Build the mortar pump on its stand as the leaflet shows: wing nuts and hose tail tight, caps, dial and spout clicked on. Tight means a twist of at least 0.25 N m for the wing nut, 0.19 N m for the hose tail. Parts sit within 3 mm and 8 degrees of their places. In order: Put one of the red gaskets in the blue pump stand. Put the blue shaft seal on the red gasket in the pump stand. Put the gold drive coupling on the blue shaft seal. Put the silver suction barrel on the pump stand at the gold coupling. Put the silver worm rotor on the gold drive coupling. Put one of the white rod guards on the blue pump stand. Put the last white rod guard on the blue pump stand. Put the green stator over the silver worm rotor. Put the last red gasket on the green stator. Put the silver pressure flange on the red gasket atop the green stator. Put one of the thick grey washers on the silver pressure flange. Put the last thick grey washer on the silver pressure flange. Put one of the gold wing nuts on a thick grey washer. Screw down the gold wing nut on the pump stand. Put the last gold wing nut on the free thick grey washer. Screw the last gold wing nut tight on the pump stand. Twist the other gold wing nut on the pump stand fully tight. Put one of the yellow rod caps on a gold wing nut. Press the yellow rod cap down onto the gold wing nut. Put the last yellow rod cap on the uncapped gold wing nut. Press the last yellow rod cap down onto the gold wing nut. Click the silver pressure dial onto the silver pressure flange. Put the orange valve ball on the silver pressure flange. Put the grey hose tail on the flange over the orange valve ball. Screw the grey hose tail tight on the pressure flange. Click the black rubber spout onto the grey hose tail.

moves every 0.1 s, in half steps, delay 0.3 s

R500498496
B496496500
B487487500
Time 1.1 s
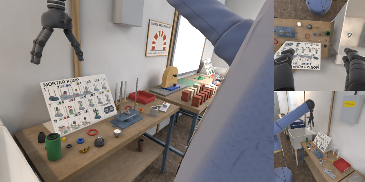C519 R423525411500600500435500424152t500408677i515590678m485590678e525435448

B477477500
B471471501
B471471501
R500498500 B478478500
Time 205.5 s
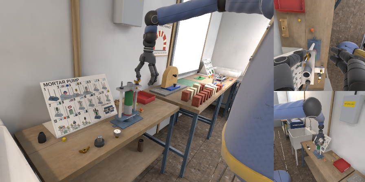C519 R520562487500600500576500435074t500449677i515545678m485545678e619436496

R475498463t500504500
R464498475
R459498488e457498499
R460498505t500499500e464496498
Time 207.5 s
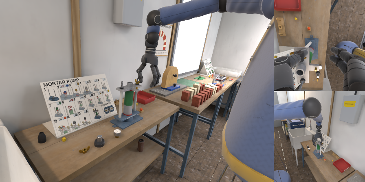C519 R521562480500600500575500434071t500452677i515545678m485545678e620436496

R461498512t500497500e469496498
R472498525t500496500
R485496535t500494501
R502496538t500494501
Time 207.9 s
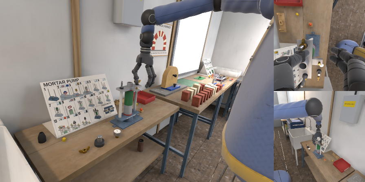C519 R513562478501600500576500435066t500457676i515545678m485545678e612436496

R514496536t500495500
R509486517
R498472499
R493458492
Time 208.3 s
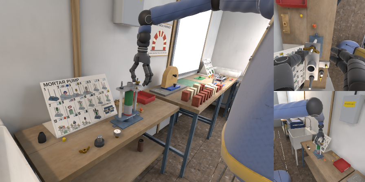C519 R511562486501600500576499435070t500453677i515545678m485545678e609436496

R495454493t500502500
R491468504
R485486514t500502500e485494498
R480498519e476496498
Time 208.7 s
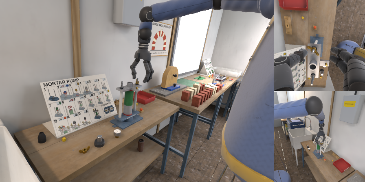C519 R511556487500600500576500435072t500450676i515545678m485545678e611434495

R479498516
R488498509
hold
hold
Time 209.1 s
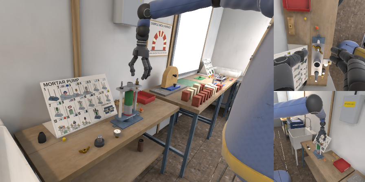C519 R507554490501600500576499435071t500452676i515545678m485545678e609431495

hold
R500476496t500504500i500496500m500496500
R498452492t500512500i500488500m500488500
R488428477t500512500i500488500m500488500
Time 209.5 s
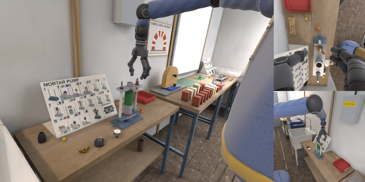C519 R506554491500600500576500435071t500452676i515545678m485545678e608431495

R477418459500502500500t500512500i500488500m500488500
R461448432500504500500t500512500i500488500m500487500e459472488
R445492407t500508500i500493500m500493500e428490489
R438532398499504497500t500504499i500496499m500496499e414512493
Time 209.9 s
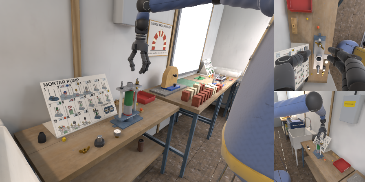C519 R505543488500600500576500435049t500464676i515535678m485535678e608427494

R441552402t500502500i500497500m500496500e416524494
R445560402499504502500t500503499i500497499m500497499e417534492
R447558403499504502500t500508498i500494498m500493498e416538489
R447558403499504502500t500501500i500499500m500499500e412540485
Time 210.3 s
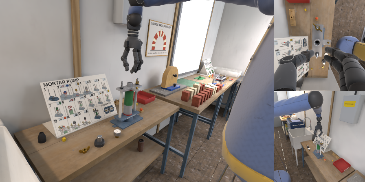C519 R493544470501600500574500433030t500473676i515526678m485526678e595424491

R444560404499504502500t500504499i500497499m500496499e410544481
R443560401499504502500t500498501i500501501m500502501e406542474
R444560404499504502500t500502500i500499500m500498500
R446560405499504502500t500498501i500501501m500502501
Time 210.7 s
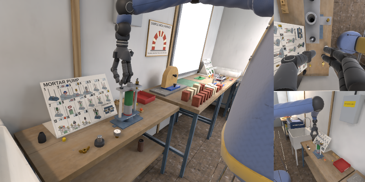C519 R481557449501600500572500430022t500477675i515522677m485521677e575431488

R446560405501504503500t500502500i500499500m500498500
R446560405501504503500t500498501i500501501m500502501
R445560407499504502500e412550452
R447568408499504502500
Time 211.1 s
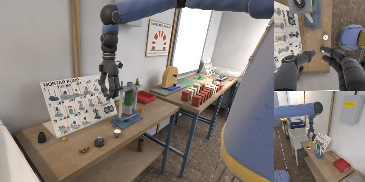C519 R468571429501600500570499428021t500478676i515522677m485521678e554440481

R451576417
R460592429501502503500
R467600445501504503500
R479604460e459576463
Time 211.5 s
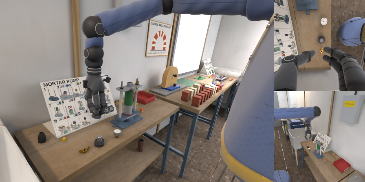C519 R456586409501600500568500426024t500476676i515523678m485522678e534451471

R488594477
R495570488
R502546497
R502520501
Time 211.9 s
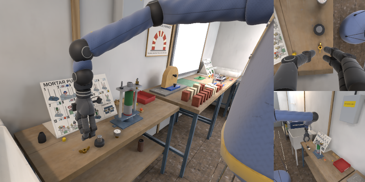C519 R450608399501600500566500425024t500476676i515523678m485522678e521467461

hold
R499498497500500500500
hold
hold
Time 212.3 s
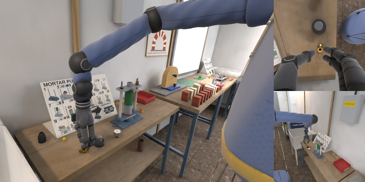C519 R449617398500600500566500425024t500476676i515523678m485522678e519475459

R501498498
hold
R501498498
R501498498
hold
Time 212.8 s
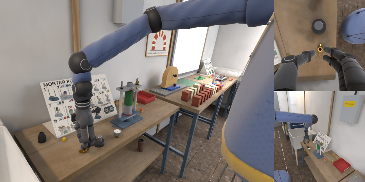C519 R449617398500600500566500425024t500476676i515523678m485522678e519475458

R501498498
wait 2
R501512498
R501524498500498500500
R501530498
R500528500
